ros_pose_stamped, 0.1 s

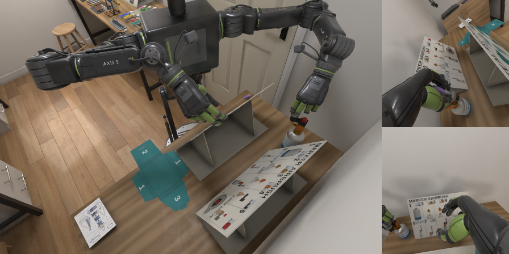R 460 -14 382, 5 63 -77, 100 -8 0, 40, tips 15 19 124, 24 74 125, 6 74 125, -10 40 66, -21 39 60. L 449 301 238, -1 -1 -100, -56 83 0, 14, tips 15 -32 125, 24 -62 126, 7 -59 125, -10 -41 66, -21 -39 60. Base. Camera 814 -165 825, -59 11 -80, 30 95 -9
right_pose: {position: {x: 0.4600, y: -0.0140, z: 0.3820}, orientation: {x: -0.690, y: -0.639, z: -0.250, w: 0.229}}
right_gripper: {position: 0.0399}
right_thumb: {thumb_x: 0.0151, thumb_y: 0.0194, thumb_z: 0.1243}
right_index: {index_x: 0.0236, index_y: 0.0742, index_z: 0.1253}
right_middle: {middle_x: 0.0062, middle_y: 0.0745, middle_z: 0.1254}
right_ring: {ring_x: -0.0098, ring_y: 0.0403, ring_z: 0.0662}
right_little: {little_x: -0.0214, little_y: 0.0389, little_z: 0.0595}
left_pose: {position: {x: 0.4486, y: 0.3010, z: 0.2382}, orientation: {x: 0.295, y: -0.955, z: 0.003, w: 0.005}}
left_gripper: {position: 0.0138}
left_thumb: {thumb_x: 0.0150, thumb_y: -0.0318, thumb_z: 0.1247}
left_index: {index_x: 0.0238, index_y: -0.0623, index_z: 0.1255}
left_middle: {middle_x: 0.0066, middle_y: -0.0590, middle_z: 0.1252}
left_ring: {ring_x: -0.0100, ring_y: -0.0405, ring_z: 0.0661}
left_little: {little_x: -0.0212, little_y: -0.0387, little_z: 0.0596}
base: {forward: 0.0000, left: 0.0000, turn_left: 0.000}

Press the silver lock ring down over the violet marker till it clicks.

right_pose: {position: {x: 0.4603, y: -0.0140, z: 0.3818}, orientation: {x: -0.690, y: -0.639, z: -0.250, w: 0.229}}
right_gripper: {position: 0.0398}
right_thumb: {thumb_x: 0.0154, thumb_y: 0.0197, thumb_z: 0.1245}
right_index: {index_x: 0.0235, index_y: 0.0745, index_z: 0.1252}
right_middle: {middle_x: 0.0061, middle_y: 0.0746, middle_z: 0.1254}
right_little: {little_x: -0.0213, little_y: 0.0395, little_z: 0.0589}
left_pose: {position: {x: 0.4489, y: 0.3014, z: 0.2348}, orientation: {x: 0.296, y: -0.955, z: 0.003, w: 0.005}}
left_gripper: {position: 0.0052}
left_thumb: {thumb_x: 0.0150, thumb_y: -0.0368, thumb_z: 0.1247}
left_index: {index_x: 0.0237, index_y: -0.0568, index_z: 0.1255}
left_middle: {middle_x: 0.0066, middle_y: -0.0542, middle_z: 0.1253}
left_ring: {ring_x: -0.0101, ring_y: -0.0408, ring_z: 0.0658}
left_little: {little_x: -0.0209, little_y: -0.0387, little_z: 0.0597}
